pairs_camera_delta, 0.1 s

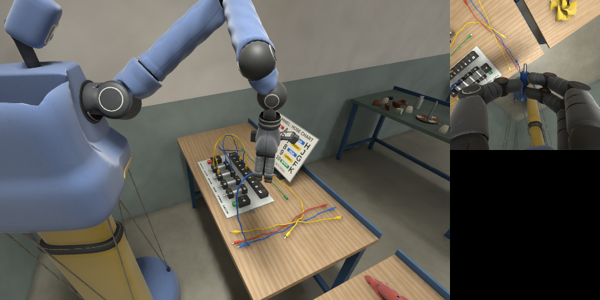R 128 79 726, 3 83 56, -26 54 -80, 4, tips 0 -16 158, 15 13 160, -15 10 160. Base. Camera 1847, -2 -82 -57

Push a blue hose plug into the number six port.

position x=+5 y=-38 z=-22 rotation rx=+0.1 ry=-10.8 rz=-7.2 grip=-4 thumb thumb_x=+0 thumb_y=+9 thumb_z=-5 index index_x=+0 index_y=-8 index_z=-4 middle middle_x=+0 middle_y=-8 middle_z=-4 | base forward=+0 left=+0 turn_left=+0.0
